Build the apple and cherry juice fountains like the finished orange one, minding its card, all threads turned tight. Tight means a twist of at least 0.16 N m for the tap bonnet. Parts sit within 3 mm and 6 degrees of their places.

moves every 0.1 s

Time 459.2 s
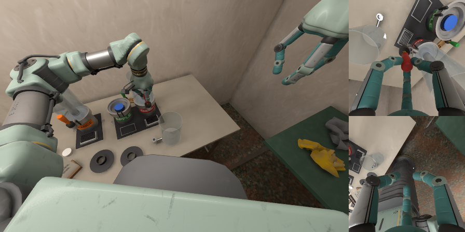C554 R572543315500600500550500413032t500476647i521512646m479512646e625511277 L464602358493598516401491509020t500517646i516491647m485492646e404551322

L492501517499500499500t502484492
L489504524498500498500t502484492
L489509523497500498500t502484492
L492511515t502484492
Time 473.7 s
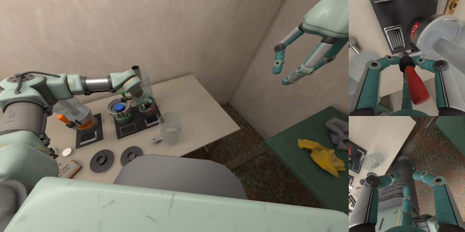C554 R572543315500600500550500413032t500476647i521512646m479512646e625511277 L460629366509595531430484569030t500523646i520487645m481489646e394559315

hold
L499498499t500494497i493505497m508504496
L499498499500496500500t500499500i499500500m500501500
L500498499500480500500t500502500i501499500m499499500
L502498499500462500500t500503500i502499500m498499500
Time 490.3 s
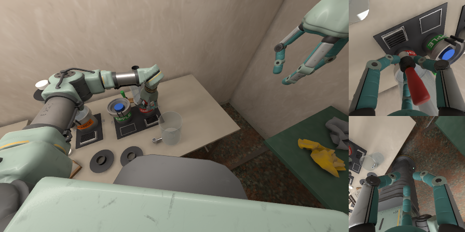C554 R572542315500600500550500413032t500476647i521512646m479512646e624511277 L461629366471595514419484443035t500525646i522487647m478487646e415563326

L499498499500502500500t500496500i500500499m503502501
L498498499500505500500t500501500m503502501
L498499499500520500500t500499500i499501500m500499500
L498499498500536500500t500494498i492505498m506503497
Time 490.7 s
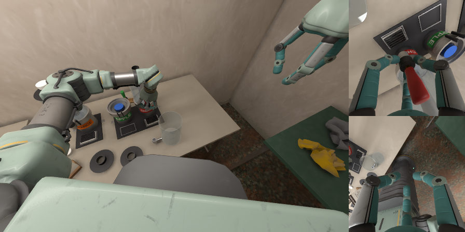C554 R572542315500600500550500413032t500476647i521512646m479512646e624511277 L460629366472595516415484449034t500525647i522487646m479488647e414563326

L497499497500550500500t500490496i487508495m511506494e475494490
L496499497500556500500i489507496m509505496
L496499498500558500500t500490496i488508494m510506495
L496499498500559500500t500490496i487510493m512507494
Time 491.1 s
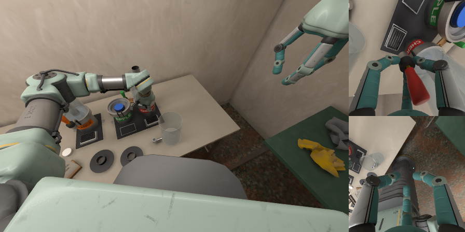C554 R572543315500600500550500413032t500476647i521512646m479512646e624511277 L460629366489595530403483516031t500523646i520487646m480489646e404561322

L496499499500559500500t500489496i485511493m514508494
L496499499500556499500t500487495i484512492m515509493
L497498500500540499500
hold
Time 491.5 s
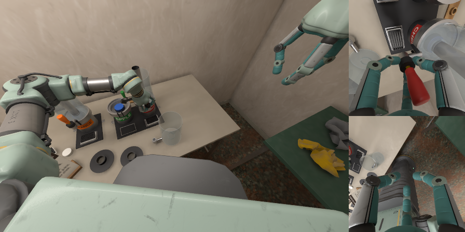C554 R572543315500600500550500413032t500476647i521512646m479512646e625511277 L460629366508595531428484567030t500522646i519487646m480489646e395560315

L499498500501507500500m516508492
hold
hold
hold
L499498499500499500500t500494498i492506497m508505497
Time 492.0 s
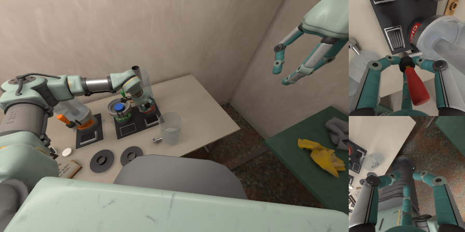C554 R572543315500600500550500413032t500476647i521512646m479512646e624511277 L460629366509595531430484569030t500522646i520487646m480488646e394560315

L499498499500495500500t500500499i499500500m500501500e504498503
L500498499500480500500t500501500i501499500m499499500e511498508
L501499499500462500500t500503500i502499500m498499500
L503499499501449500500t500504500i503499499m497499499
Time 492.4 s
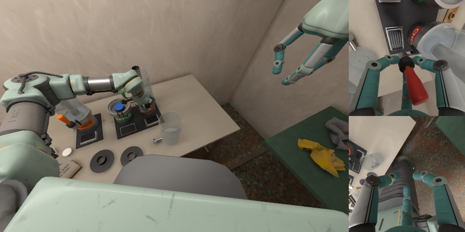C554 R572543315500600500550500413032t500476647i521512646m479512646e625511277 L460629366503595532418484555035t500524646i522486647m478486647e396559317

L504499499501443500500t500504500i503498499
L504499500501441500500m497499500
L503499500500441500500t500502500i501499500m499500500
L502499500500441500500m499500500
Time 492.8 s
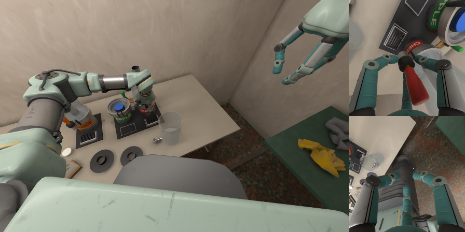C554 R572542315500600500550500413032t500476647i521512646m479512646e624511277 L460629366482595527402484491041t500528646i525484646m476486646e407561323

L501499500500444500500i501501500m499500500
L501498499500460501500t500501500
hold
hold
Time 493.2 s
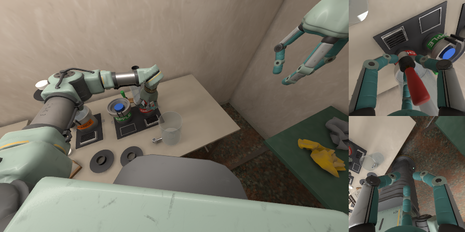C554 R572542315500600500550500413032t500476647i521512646m479512646e624511276 L460629366470594514419483444043t500529646i525485646m475486646e415563326

L499499499500499500500
L499499499
hold
Lt500496500i497502500m503502500
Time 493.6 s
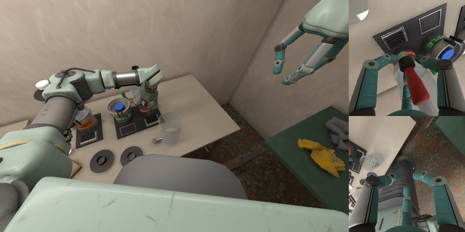C554 R572542315500600500550500413032t500476647i521512646m479512646e625511277 L461629366470594514420483443043t500529646i525485646m475486646e416563326

L499499500501500499500
L499499500501501499500t500496500m503502500
Lt500496500i497502500m504502500
Lt500498500i501499500
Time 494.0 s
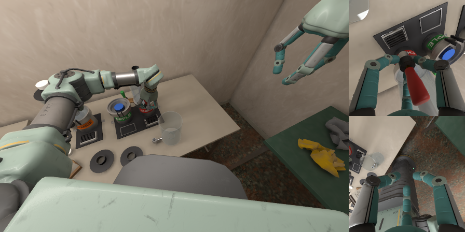C554 R572542315500600500550500413032t500476647i521512646m479512646e624511277 L460629367471595515419484443036t500525646i523487646m478488646e415563326

L499498499500502500500t500501500m504502500
L499499498500512500500t500499500i500500501m500499500
L499499498500528500500t500494498i493504498m505503498
L498499497500544500500t500491497i490506496m508505496
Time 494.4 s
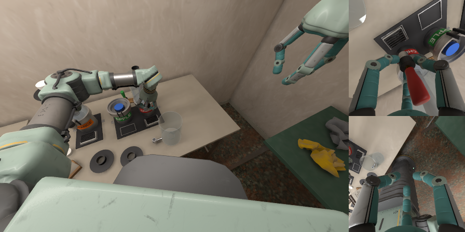C554 R572543315500600500550500413032t500476647i521512646m479512646e624511276 L460629366473595518413484454034t500524647i523487647m480488646e413563325

L497499497500553500500t500494498i493504497m507504497e471493488
L496498497501558500500t500493498i493505497m508504497
L496498498501559500500t500492497i492507496m510505496
L496499498500559500500t500491497i490508496m511506495
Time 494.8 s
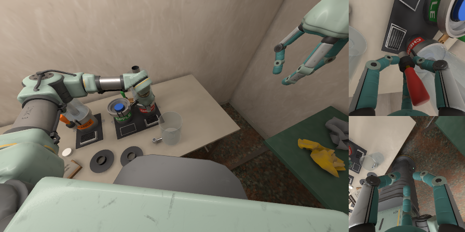C554 R572543315500600500550500413032t500476647i521512646m479512646e624511277 L460629366492594532404484524031t500522646i521486646m481488646e403561321

L496499499500559500500t500491496i488509494m513508493
L497498499500548500500t500490496i487510494m514509493
L497498499501530499500t500489495i486511493m515509492
hold
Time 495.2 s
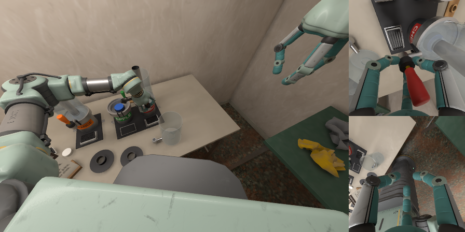C554 R572543315500600500550500413032t500476647i521512646m479512646e625511277 L460630366509594532429484568030t500522646i521486646m481489646e394560315

hold
L499498499500500500500
hold
Lt500492497i490508496m512507495
L499498499500499500500t500497499i497503499m504502499
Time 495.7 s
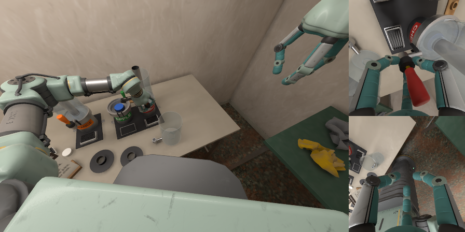C554 R572543315500600500550500413032t500476647i521512646m479512646e624511277 L460630366509594531430484569030t500522646i521486646m481489646e393560315

L499498499500495500500t500501500i501500500m499500500
L500498499500480500500t500502500i502499500m498499500
L501499499500462500500t500503500i503499500m498499500e521501514
L502499499500449500500t500504500i502499500m498499500
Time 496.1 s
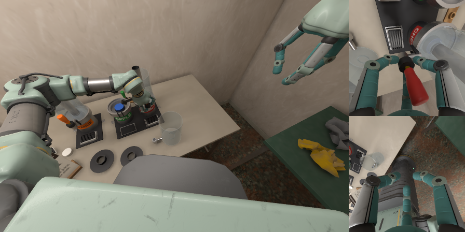C554 R572542315500600500550500413032t500476647i521512646m479512646e625511277 L460629366503595532418484555036t500524646i523485646m478486647e396560316

L503499499500443500500m498500499
L503498500500441500500t500502500m498499499
L503499500500441500500t500502500i500501500m498499500
L502499500500441500500i500501500
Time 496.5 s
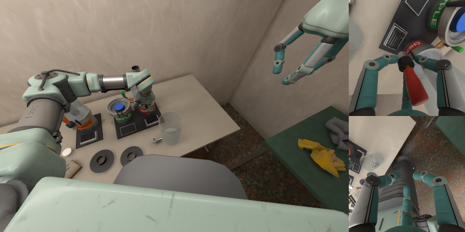C554 R572543315500600500550500413032t500476647i521512646m479512646e624511277 L460629367483595527402485491041t500528646i524484646m476486646e407561322

L502499500500444500500
L501498500500460500500i501500500
Lm499500500
L499498499500493500500
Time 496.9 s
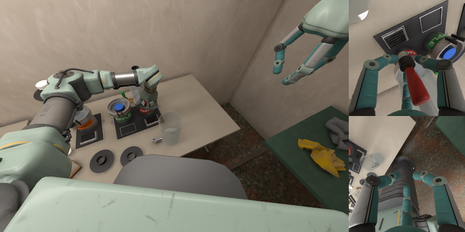C554 R572543315500600500550500413032t500476647i521512646m479512646e624511276 L460629367472595515418484445042t500529646i525485646m475486646e415563326

L499499498500499500500
Lt500501500
hold
L500499499t500496500i496503500m504502500
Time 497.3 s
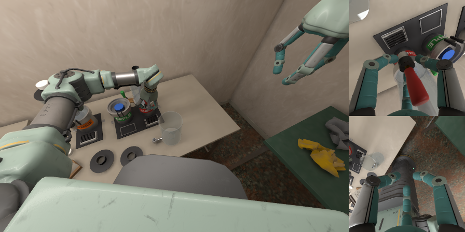C554 R572542315500600500550500413032t500476647i521512646m479512646e625511277 L460629366471595514420484442043t500529646i525485646m475486646e415563326

L500498499500501501500
Lm504502500
L500498499500502500500t500496500i499501500m504502500
L499499499500502500500t500496500i501500500m504502500
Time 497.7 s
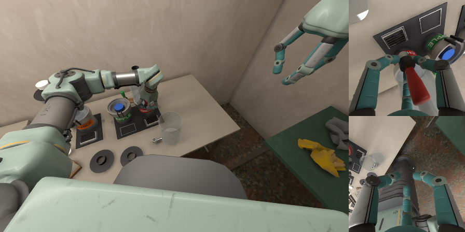C554 R572543315500600500550500413032t500476647i521512646m479512646e624511277 L460629366471595514419484444034t500525647i523487647m479488647e415563326

L499499499500502500500t500501500m504502500
L499499498500511500500t500498499i495503498m503502498
L499499498500528500500t500493497i489507495m509505495
L498499497500544500500t500490497i487508495m511506495
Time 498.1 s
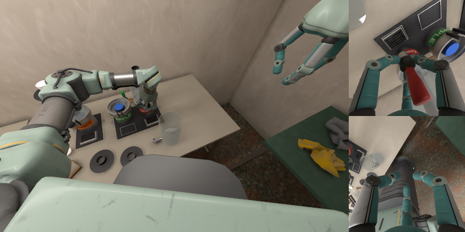C554 R572543315500600500550500413032t500476647i521512646m479512646e624511276 L460629366474595519410483460032t500524646i521488646m481489646e414563325

L497499497500554500500t500491497i489507496
L496498497500558500500
L496499497500559500500e466494483
L496499498500559500500t500491496i488508495m512506494e467494482
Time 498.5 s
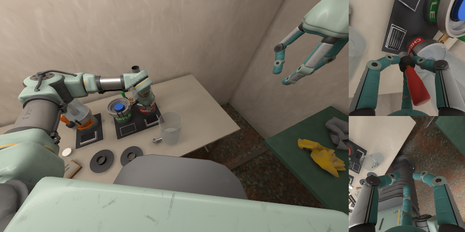C554 R572542315500600500550500413032t500476647i521512646m479512646e624511277 L460629366492595531405483525031t500523646i521487646m480489646e403561321

L496499499500559500500t500490496i487509494m514508493e470495482
L497499499500548499500t500488495i485510493m516508492e476495485
L497498499500530499500
hold
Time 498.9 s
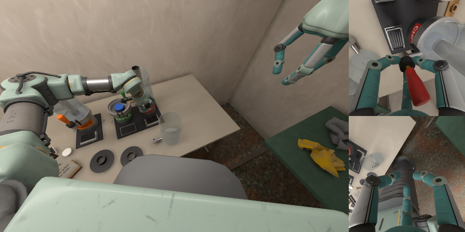C554 R572543315500600500550500413032t500476647i521512646m479512646e625511277 L460630366509595531429484569030t500523646i521488646m481489646e394559315

Lm516509492
hold
hold
L499498499501499500500t500491496i489508495m512507494
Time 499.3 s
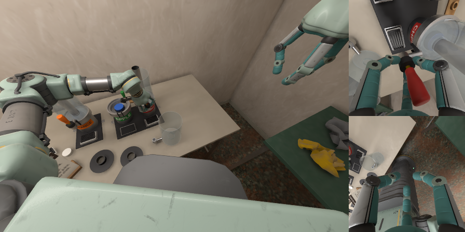C554 R572543315500600500550500413032t500476647i521512646m479512646e624511277 L460630366509595531430484570030t500523646i521488646m481489646e394559315

L499498499501495500500t500497499i496503499m504502499
L500498499500480500500t500501500i501500500m499500500
L501499499500462500500t500502500i502499500m498499500
L502499499500449500500t500504500i502498500m498500500
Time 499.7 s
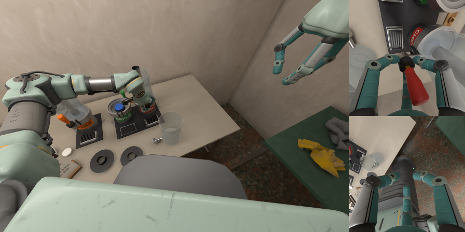C554 R572542315500600500550500413032t500476647i521512646m479512646e625511277 L460629366501595532414484549035t500524646i523487647m478487647e396559317

R500499499 L503499499500443501500t500504500i503498500m497499500
L503499500500441501500m498500499
L504499500500441501500
L503499500501441500500t500501500m498499500
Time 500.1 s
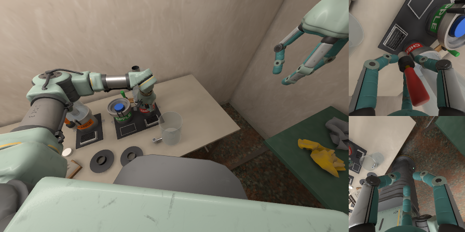C554 R572543315500600500550500413032t500476647i521512646m479512646e624511277 L460629366482595526402483491040t500528646i525485647m476487646e407561323

L502499500501444500500
L501498500501460500500t500501500
L500498499
L499498499500493500500
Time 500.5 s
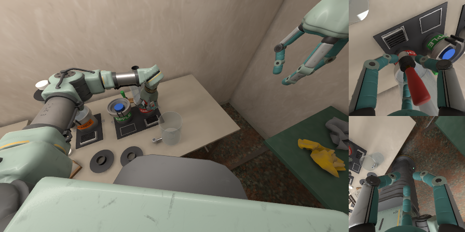C554 R572543315500600500550500413032t500476647i521512646m479512646e624511276 L460629366471595514419484444042t500529646i525485647m475486647e415563326

hold
hold
hold
L499499499500501500500t500496500i496503500m504502500
hold
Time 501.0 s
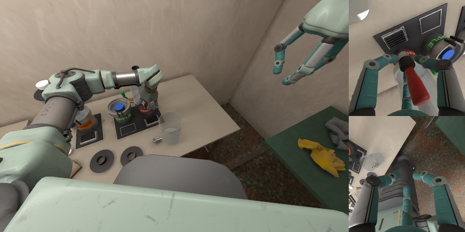C554 R572542315500600500550500413032t500476647i521512646m479512646e625511277 L461629366471595514420484443042t500529646i525485647m475486647e416563326

L499499499500502500500i496503500m504502500
Lt500496501i499500500m504502500
L499499499500502500500t500501501m504502500
L499499499500505500500t500501500m505503500
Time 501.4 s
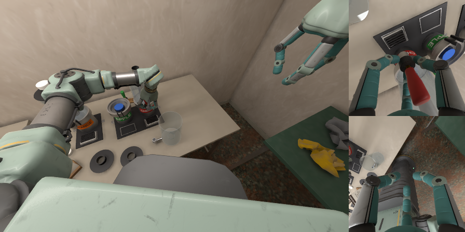C554 R572543315500600500550500413032t500476647i521512646m479512646e624511277 L460629366471595514419483444034t500525647i523487647m480488647e415563326

L498499498500519500500t500495497i493505497m505503497
L498499497500536500500t500490496i488507495m510506495
L497499496500550500500t500491497
L496499497500556500500t500491497i488508495m512505495
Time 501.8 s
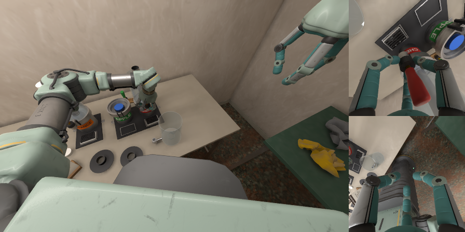C554 R572543315500600500550500413032t500476647i521512646m479512646e624511276 L460630366477595523405483474031t500523646i521487646m481490646e410562324

L496499497500558500500e467495484
L496499498500559500500t500491497i488510494m514506493e467493483
L496499498500559499500t500490496i486511493m516507492
L496499499500556499500t500489495i485512492m517508491
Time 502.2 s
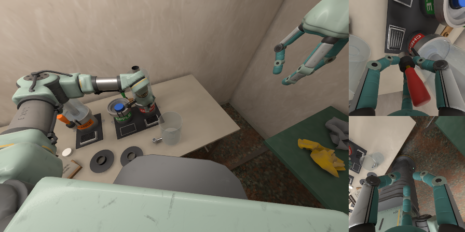C554 R572542315500600500550500413032t500476647i521512646m479512646e624511277 L460630366497595532410484541030t500523646i520486646m481490646e399560318

L496498499501539499500
L497498499501521500500
Lt500489496
hold
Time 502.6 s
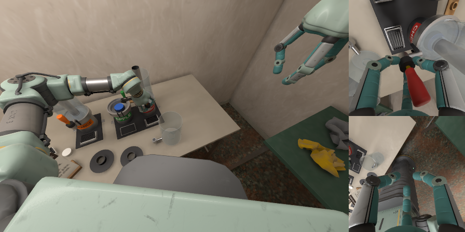C554 R572542315500600500550500413032t500476647i521512646m479512646e625511276 L460630366509595531430484570030t500523646i520487646m481489646e394559315

hold
hold
L498498499500498500500t500494498i492506497m509504496
L499498499500495500500t500500499i499500500m501500500
L499498499500479500500t500502500i501499500m499499500
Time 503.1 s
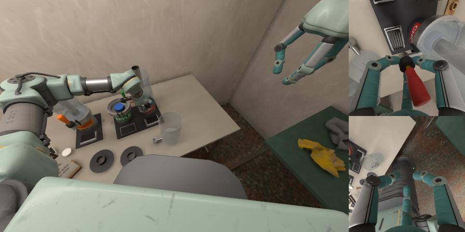C554 R572542315500600500550500413032t500476647i521512646m479512646e624511277 L460629366508595531429484569032t500523646i520486646m480489647e394559315

L501498499500462500500t500503500i502499500m498499500
L502499499500448500500t500504500i503499499m498499499
L503499500500443500500m498501499
L503499500500441500500e537503520
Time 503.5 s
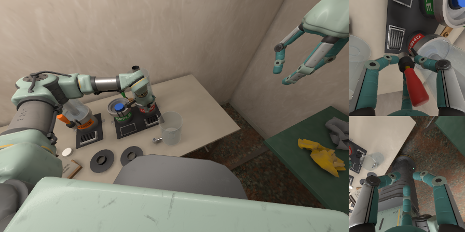C554 R573542315500600500550500413032t500476647i521512646m479512646e625511277 L460629366492595531405484526039t500527646i523485646m477487646e401561320

L503499500500441500500t500501500i501500500m497499500
L502498500501440501500i501501501
L502499500501444501500t500501501
L501499499500460500500
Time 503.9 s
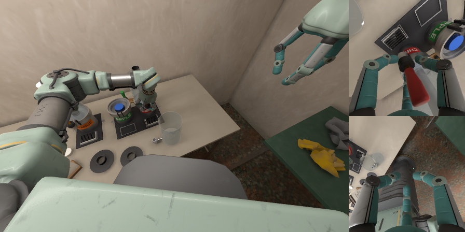C554 R572543315500600500550500413032t500476647i521512646m479512646e624511277 L460630366474595519411483458042t500528646i525485646m475486646e413562325

L500499500500479500500t500501500i501500500m500499500
L499498499
hold
hold
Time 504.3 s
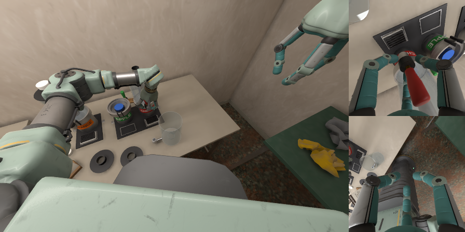C554 R572543315500600500550500413032t500476647i521512646m479512646e624511276 L460630366470595514420483443043t500529646i526485646m475485646e416563326

hold
Lt500496500i496502500m504502500
L500499500501501500500
Lt500496500i496502500m504502500
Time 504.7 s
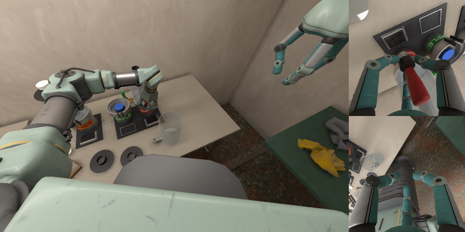C554 R572543315500600500550500413032t500476647i521512646m479512646e624511277 L460630366470594514420483443037t500526646i523487647m478487646e416563326

L499499499501502500500t500496500i496503500m504502500
Lt500501500i500501500m504502500
L499499499500505500500t500501500m504502500
L498499498500519500500t500497499i496502498m502502499
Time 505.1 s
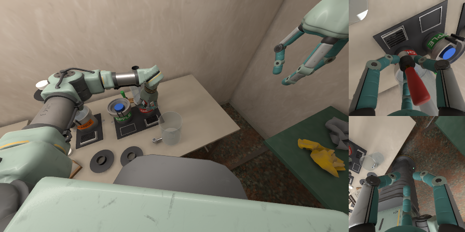C554 R572543315500600500550500413032t500476647i521512646m479512646e624511277 L460630367471594516417484446034t500526646i523487647m480489647e415563326

L498499497500536500500t500492498i490506496m508505496
L497499497500550500500t500489496i487508494m511506494
L497499497500556500500t500491497i488509495m512506495
L496499497500558500500m511505495
